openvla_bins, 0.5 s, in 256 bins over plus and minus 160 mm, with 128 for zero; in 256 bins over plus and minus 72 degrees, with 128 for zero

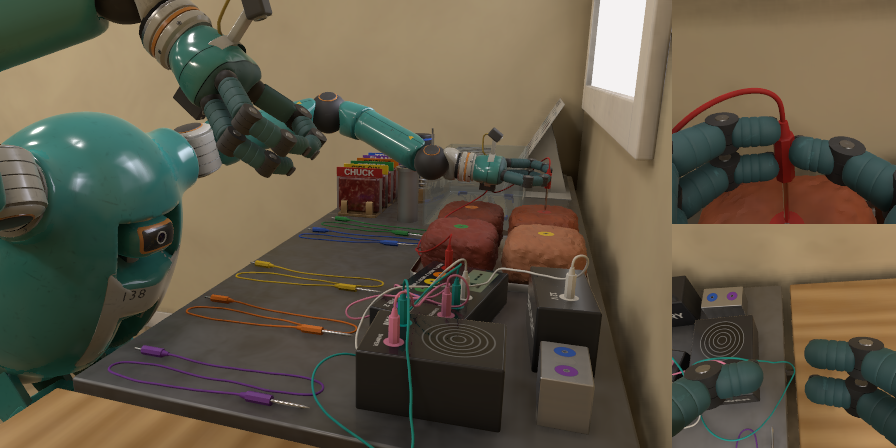R -24 -56 482, 72 69 -8, -35 25 -90, 22, tips 0 -20 130, 12 19 131, -12 19 131. L 417 -89 1075, 94 16 -31, -35 32 -88, 3, tips 0 11 129, 12 -10 130, -12 -10 130. Base. Camera 346, -1 -97 -26

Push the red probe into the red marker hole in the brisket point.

128 128 128 128 128 128 45 128 128 128 128 128 128 128 128 128 128 136 130 128 128 128 0 128 128 128 128 128 128 128 128 128 128 128 128
